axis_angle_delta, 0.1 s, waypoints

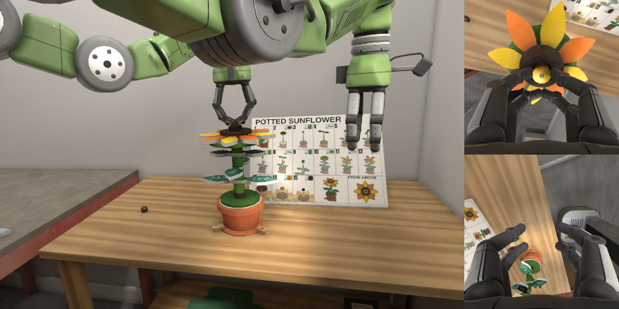R 455 -337 279, 0 0 -100, -100 1 0, 49, tips 18 -33 147, 18 32 147, -18 32 146, -18 -32 147. L 512 -36 303, 0 0 -100, 44 -90 0, 21, tips 19 18 146, 18 -19 146, -18 -5 141, -18 6 141. Base. Camera -102 -366 402, 84 47 -26, 47 -88 -7

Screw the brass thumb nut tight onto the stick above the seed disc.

right position: 0.0 0.0 0.0; rotation: 0.81 -0.59 -0.08 0.2; thumb: 0.0 0.0 0.0; index: 0.0 0.1 0.0; middle: 0.0 -0.1 0.0; ring: 0.0 0.0 0.0
left position: -0.1 0.2 -0.1; rotation: 0.01 0.02 -1.00 6.8; gripper: 0.7; thumb: 0.0 -2.1 -0.9; index: 0.2 3.2 -1.6; middle: 0.0 1.6 -0.9; ring: 0.0 -1.6 -0.9
base: 0.0 0.0 0.0
